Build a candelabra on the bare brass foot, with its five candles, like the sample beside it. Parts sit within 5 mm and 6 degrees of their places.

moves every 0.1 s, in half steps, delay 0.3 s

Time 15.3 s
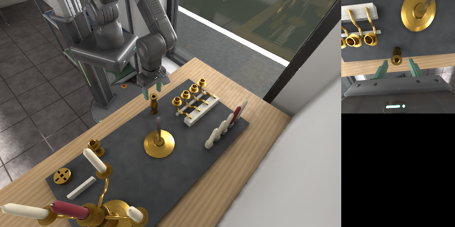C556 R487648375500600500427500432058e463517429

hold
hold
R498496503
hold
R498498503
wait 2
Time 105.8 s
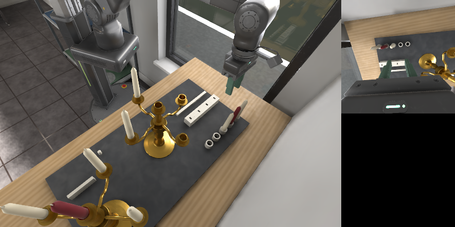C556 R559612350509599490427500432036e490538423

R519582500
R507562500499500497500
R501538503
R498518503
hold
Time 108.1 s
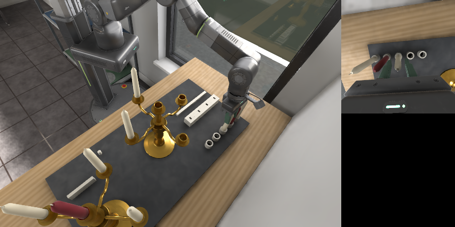C556 R569654349512599488427500432036e503560418

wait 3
R499474502
R499450502
R497430501
R494420499
R485406493
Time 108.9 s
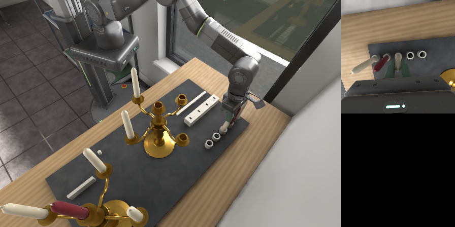C556 R569653349512599488427500432016e503559418

R477400488
R466402479501500503500
R454408471
R443416462502500501500
R435424457502500501500
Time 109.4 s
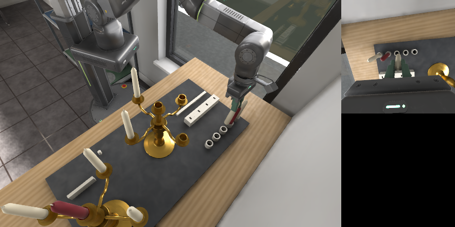C556 R566630347512598487427500432016e497549420

R428436453
R425444450501500503500
R421450448
R421454446502500501500
R418456446502500501500
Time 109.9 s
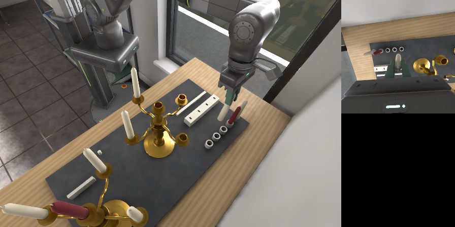C556 R550608336511599489427500432016e488542416

R418458446
R420462447502500501500
R425470450
R447490464
R470508484499500502500
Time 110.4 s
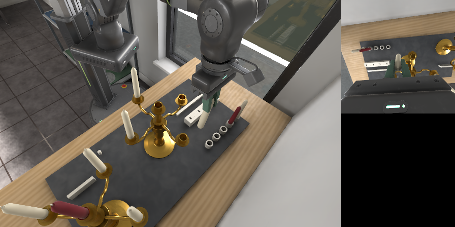C556 R530596321509599490427500432016e478542407

R489510495
R497506501
hold
hold
hold
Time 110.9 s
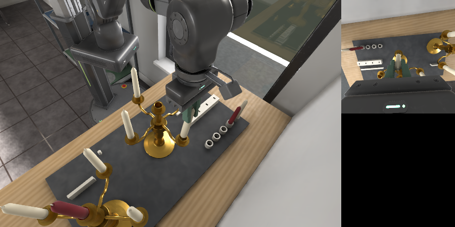C556 R516594311508599491427500431016e474545401

R498502503
R498504503
R498506503
R498504503
R500506504
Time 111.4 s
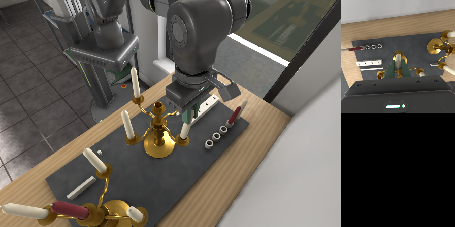C556 R516595311508599491427500432016e474545401

R500508504
R498510503
R498512503
R498516503
R498518503502500501500
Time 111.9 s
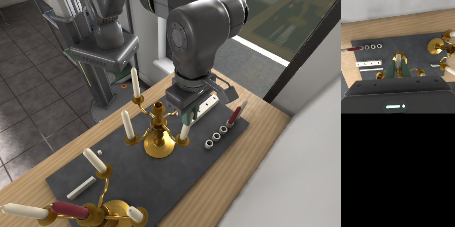C556 R516597311508599491427500432016e473544402

R498512503
R497508505
hold
hold
hold
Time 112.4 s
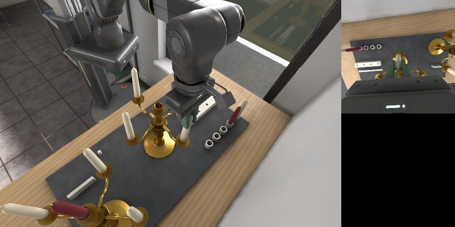C556 R516600311509599491427500432016e473544402

hold
R498504503
R499506502
R497506505497500498500
R493504512493500493520
hold
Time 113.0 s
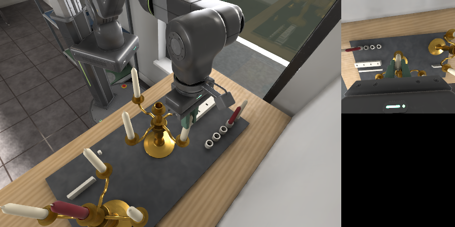C556 R516601311509599491427500432016e473544402

hold
R499502502500500500500
hold
R498494503
hold
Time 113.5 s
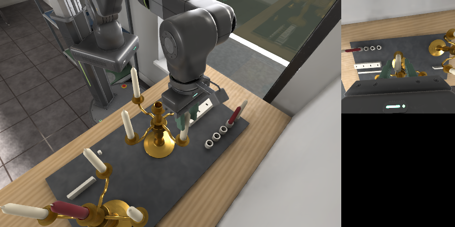C556 R515602312512598487427500432036e471539405

hold
hold
R498472503
R500442504
R507420511
R519416519
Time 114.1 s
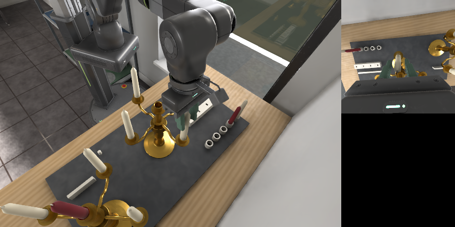C556 R515602312512598487427500432036e471539405

R543442537
R566478553
R578510561
R576532560
R573544557
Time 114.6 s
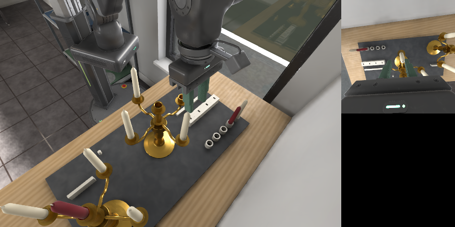C556 R520584316512598487427500432036e473539407

R572548559
R570554558
R569556555
R569556555
R569556555
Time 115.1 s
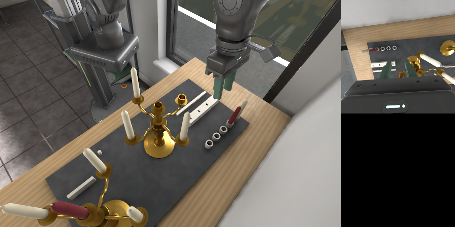C556 R542593332512598487427500432036e482537416

R569554555
R569554555
R569556555
R569556555
R569556555
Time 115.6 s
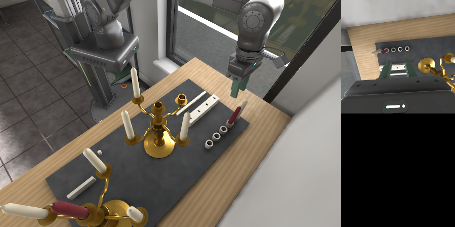C556 R562609347512598487427500432036e492541422

R566558553
R558566546
R548570537
R527558524
R508540510
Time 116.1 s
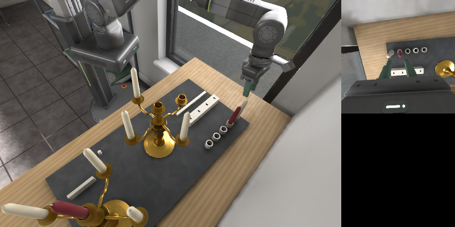C556 R581626361512598487427500432036e504552428

R500520504
R499508502
hold
hold
hold
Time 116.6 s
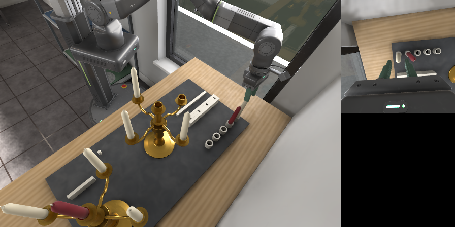C556 R588640367512598487427500432036e510559430

hold
hold
R497498501
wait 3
R497522501
R496544502
R499550502
R499544502
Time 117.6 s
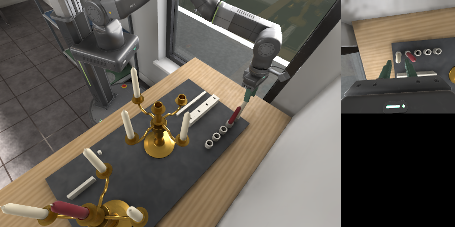C556 R588640367512598487427500432036e510559429

R499536502
R499524502
R496512502
R496504502
hold
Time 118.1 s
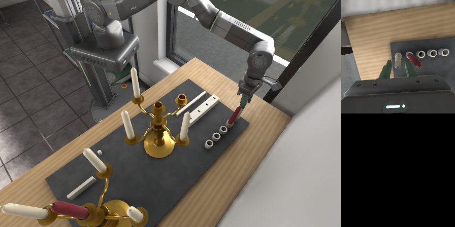C556 R588652367512598487427500432036e512564428

R500498500500500500464
hold
R499498502
hold
hold
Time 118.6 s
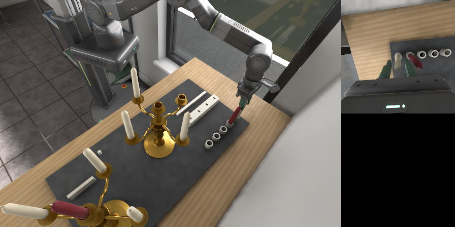C556 R588654367512598487427500432036e512565428

hold
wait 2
R499476502
R499450502
R496430502
R493420503
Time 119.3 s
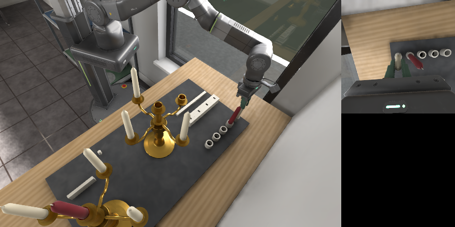C556 R588654367512598487427500432016e512565428

R489408503
R481398504499500502500
R466398505
R452404508
R434416511499500502500
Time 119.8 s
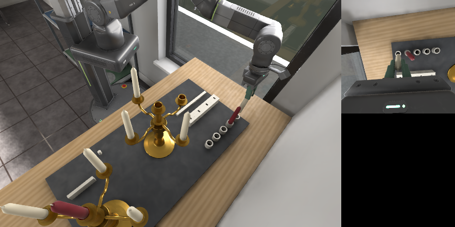C556 R587638367512598487427500431016e509556430

R420430514
R409446514499500502500
R402458509
R398460500499500502500
R399460491498500503500
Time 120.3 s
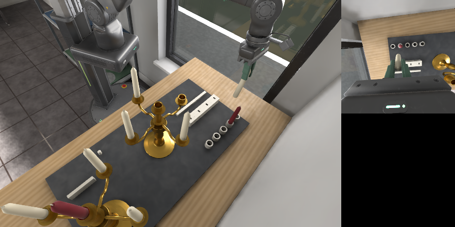C556 R572611369511598486427499431016e495536435

R401460481
R405462471
R406462462
R409464457499500502500
R414470456
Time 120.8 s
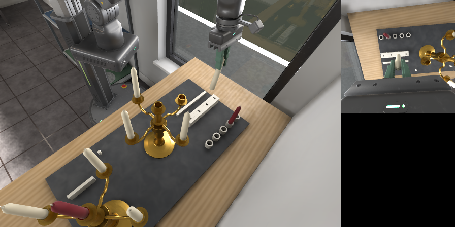C556 R545600368510598485427497431016e475519439

R424478459
R447496471499500502500
R472510487
R489512498
R497506501
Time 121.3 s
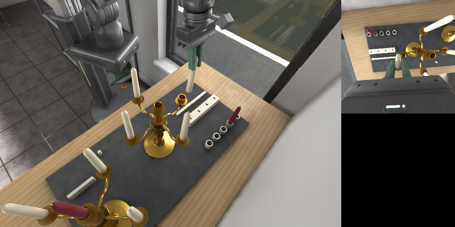C556 R521592356509598485428496431016e462513438

hold
R498498503
hold
hold
R499502502
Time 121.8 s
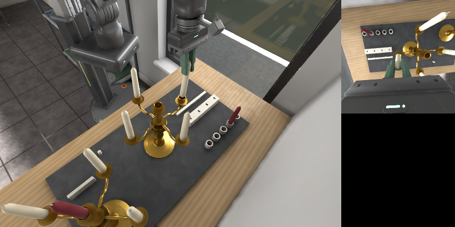C556 R517594353508598484428495431016e462513437

R499506502499502502500
R498506503
R500504504
R498506503
R499508502
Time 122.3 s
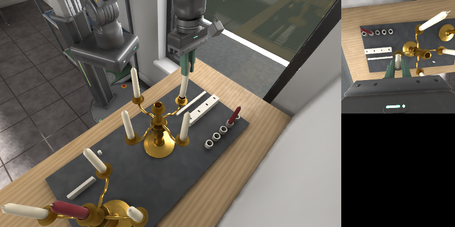C556 R517595353508598484427495432016e462513437

R497512501
R496514502
R496514502
R496516502
R498512503
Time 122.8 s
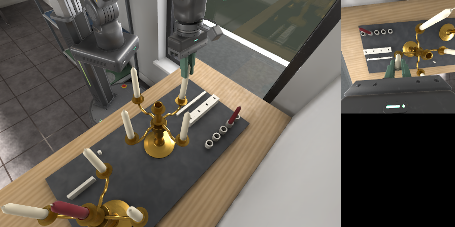C556 R517598353508598484427495432016e462514436

R499506502
hold
hold
hold
R496502502
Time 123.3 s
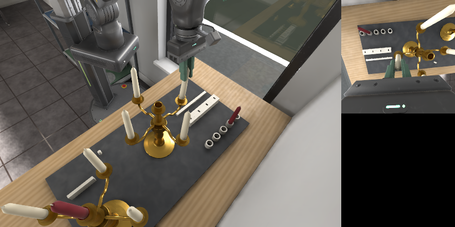C556 R517601353508598484427495432016e463514436

R496504502501500498500
R494504499506500494500
R492502495508500491520
hold
hold
R498500503
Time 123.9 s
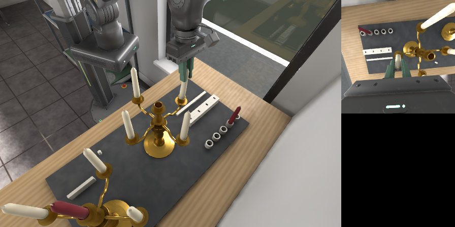C556 R517601353510598486427497432016e462514435

hold
hold
hold
hold
R499470502
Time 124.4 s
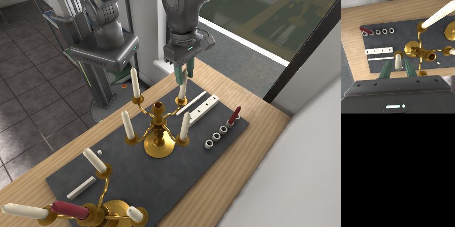C556 R516602352512598488427501432036e462514434

R501440503
R508418505
R525408506502500501500
R555424506
R582452509502500501500
R600482511502500501500
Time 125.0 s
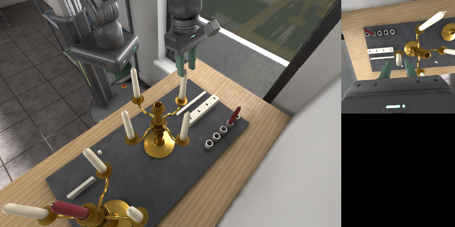C556 R517591353512598488427501432036e460513436

R606502512502500501500
R604518511502500501500
R600530511501500503500
R595540510501500503500
R592548511502500501500
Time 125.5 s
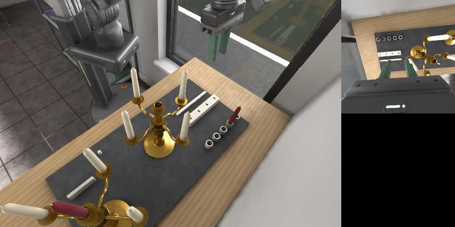C556 R539580354511599490427501432036e474521432

R584562510
R570576509502500501500
R554586508
R539594506502500501500
R527598505
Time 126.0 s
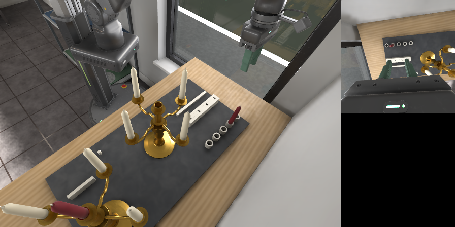C556 R566592357508599491427500432036e495541426

R519604503502500501500
R512604503
R508600503
R502580504500498500500
R499560502
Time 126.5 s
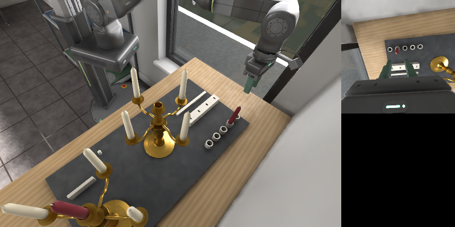C556 R577619358506600493427500432036e504555424

R499534502500500500500
R499514502
R498502503
hold
hold
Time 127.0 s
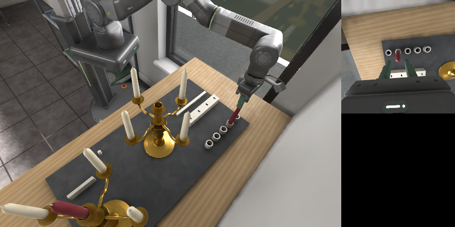C556 R578640358506600494427500432036e507562422

hold
R499522502
R498544503
R498550503
R499542502
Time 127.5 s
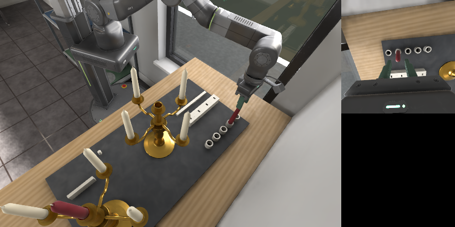C556 R578641358506600494427500432036e507562423

R499536502
R499526502
R499512502
hold
hold
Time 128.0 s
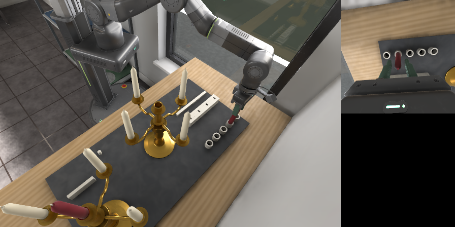C556 R578653358506600494427500432036e509566421

R499498502500500500464
hold
hold
hold
hold
hold
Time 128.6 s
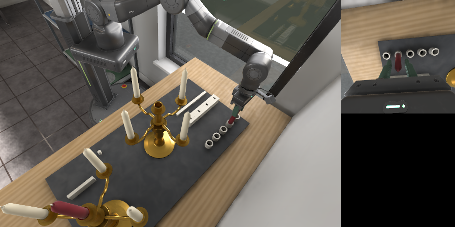C556 R578654358506600494427500432033e510567421

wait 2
R496476502
R496452502
R497432501
R497422501
R488408500
R481398497
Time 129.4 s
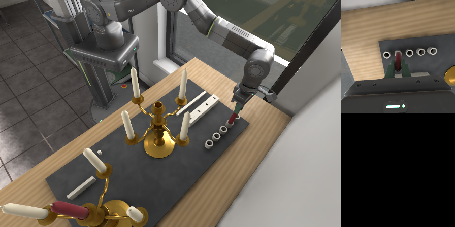C556 R578651358506600494427500432016e509565422

R469398493
R460402489
R449408487
R440414486
R431422482
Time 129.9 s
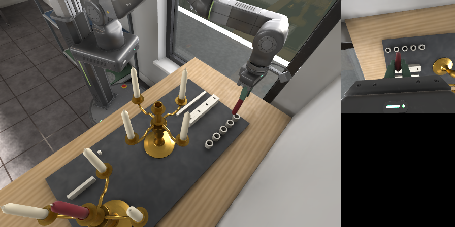C556 R574625357506600494427500432016e503554423

R425428481
R417438478
R412444478
R409450476
R407456475
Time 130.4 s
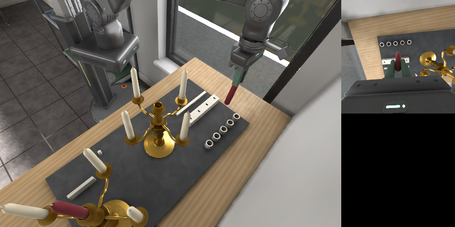C556 R557602352506600494427500432016e491539424

R405460474
R405462474
R404462475
R404462475
R403464474
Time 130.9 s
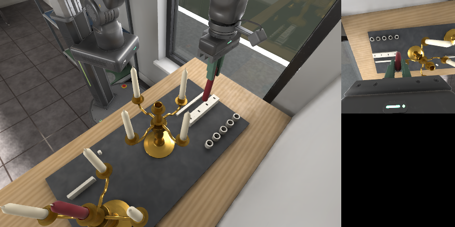C556 R532589344506600494427500432016e475527424

R405466474
R413476476
R426488482
R456502491
R482510498
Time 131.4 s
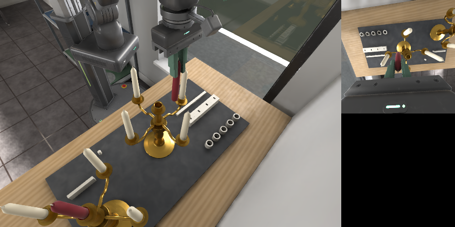C556 R505579336506600494427500432016e461520423

R496510502
R499504502
hold
hold
hold
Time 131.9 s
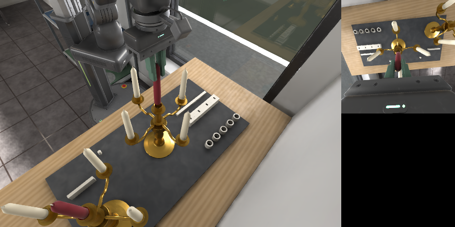C556 R495580333506600494427500432016e457518423

hold
R500498504
hold
R500498504
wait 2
R498502503
R500506504
R501506503
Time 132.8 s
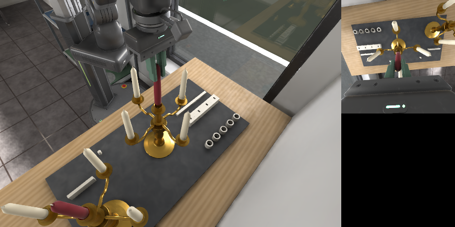C556 R495580333506600494427500432016e457518423

R501504503
R498506503
R498508503
R498510503
R498514503
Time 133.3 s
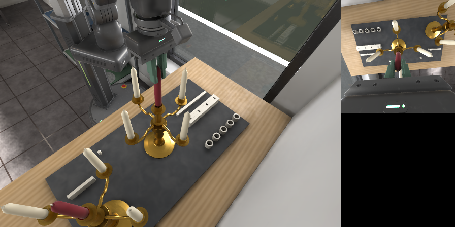C556 R495582333506600494427500432016e457518423

R499516502
R499514502
R498512503
R498510503
hold
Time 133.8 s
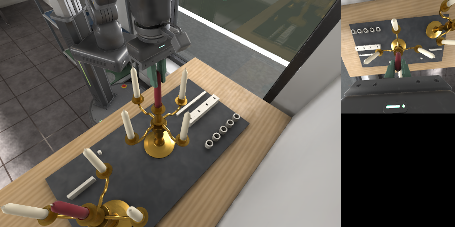C556 R495587333506600494427500432016e457518423

hold
R499500502500500500520
hold
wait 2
R500500504
hold
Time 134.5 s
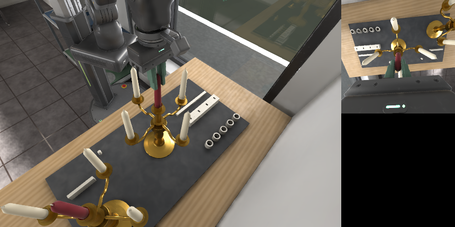C556 R495588333506600494427500432016e457519422

hold
hold
R499476502500500500540
R498450503500500500540
R498428503500500500540
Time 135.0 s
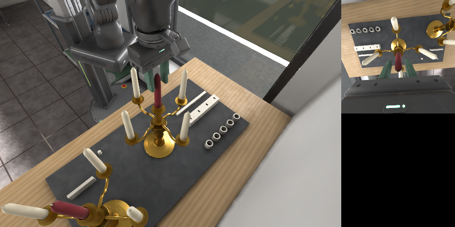C556 R495589333506600494427500432036e457519422

R496418507502500501540
R486430526502500504540
R476452549502500504540
R465472570505500503534
R458490582505500503500
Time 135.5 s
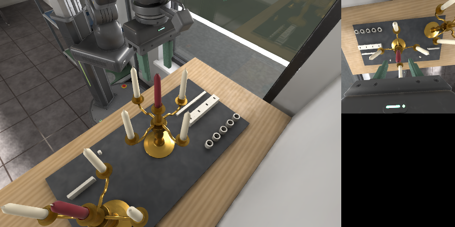C556 R495577333506600494427500432057e457518423

R456498586504500505500
R459498585504500505500
R466500569505500503500
R476500549
R489500526
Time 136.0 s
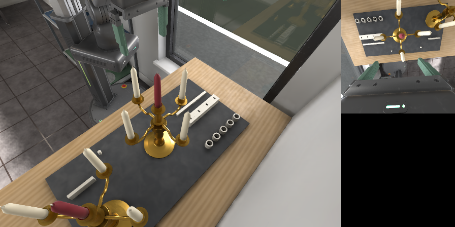C556 R486568352502600498427500432110e448508438

R496498510
hold
R499498502
hold
hold
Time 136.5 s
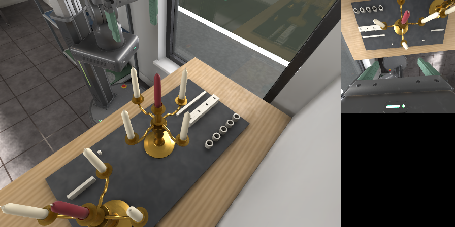C556 R480568363500600500427500432110e442504447

hold
hold
hold
hold
hold
